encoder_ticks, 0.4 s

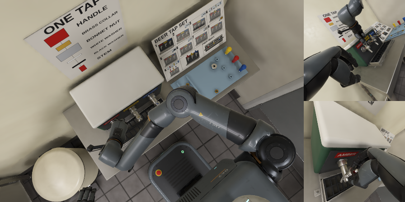R joints 87 3 -106 84 69 -91 157, 476 106 986, 0 0 -100, 61 -79 0, 23, tips 17 26 124, 25 65 125, 6 65 124, -13 42 57. L joints -40 41 9 92 -48 58 68, 330 372 976, 37 -39 -84, -61 59 -54, 22, tips 17 -27 123, 25 -66 124, 6 -66 125, -14 -66 121. Torso joints 844. Base. Camera 316 44 2107, 15 -13 -98, -65 -76 0
3033,2080,838,3001,2833,1015,3838,23,17,26,124,25,65,125,6,65,124,-13,42,57,1597,2515,2147,3098,1498,2707,2825,22,17,-27,123,25,-66,124,6,-66,125,-14,-66,121,844,0,0,2048

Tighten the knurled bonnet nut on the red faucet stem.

3013,2044,871,2921,2892,961,3907,28,17,23,124,25,69,125,6,68,125,-13,41,58,1596,2516,2148,3101,1499,2707,2827,22,17,-27,123,25,-66,124,6,-66,125,-14,-66,121,843,0,0,2048
